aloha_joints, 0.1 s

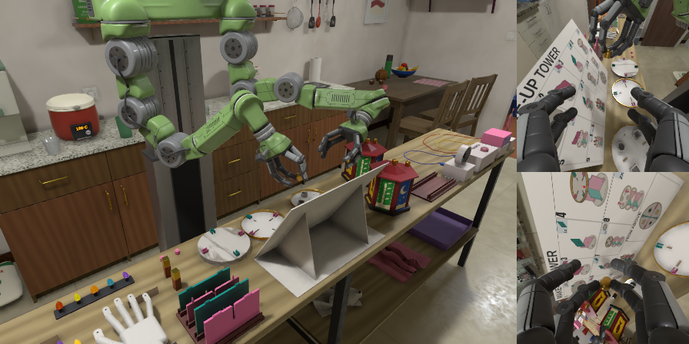R joints -30 -2 36 97 44 -116 -132, 526 78 248, 47 36 -81, -78 -27 -57, 42, tips 18 -39 146, 18 19 147, -18 18 148, -18 -12 147. L joints 32 9 80 3 115 -151 48, 522 257 262, 5 -82 -57, -100 -6 0, 80, tips 19 48 147, 18 -48 146, -18 -48 147, -18 48 147. Torso joints 830. Base. Camera 1130 -543 709, -70 55 -46, 62 78 0
[0.553, 0.159, 1.394, 0.052, 2.012, -2.642, 0.832, 0.63, 0.019, 0.048, 0.147, 0.018, -0.048, 0.146, -0.018, -0.048, 0.147, -0.018, 0.048, 0.147, -0.515, -0.027, 0.623, 1.688, 0.760, -2.031, -2.305, 0.34, 0.018, -0.039, 0.146, 0.018, 0.019, 0.147, -0.018, 0.018, 0.148, -0.018, -0.012, 0.147, 0.830, 0.000, 0.000, 0.000]

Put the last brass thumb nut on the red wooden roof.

[0.552, 0.157, 1.396, 0.053, 2.012, -2.641, 0.832, 0.63, 0.019, 0.048, 0.147, 0.018, -0.048, 0.146, -0.018, -0.048, 0.147, -0.018, 0.048, 0.147, -0.598, 0.013, 0.537, 1.704, 0.619, -1.854, -2.550, 0.34, 0.018, -0.039, 0.146, 0.018, 0.020, 0.146, -0.018, 0.006, 0.143, -0.018, 0.000, 0.142, 0.830, 0.000, 0.000, 0.000]
